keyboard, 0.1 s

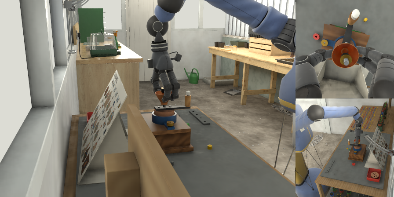R 60 294 1064, 10 99 1, 37 -3 -93, 52, tips 0 -38 162, 15 37 163, -15 36 163. Base. Camera 487, 0 27 96, 100 1 0

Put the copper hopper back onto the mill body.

> f4 x1
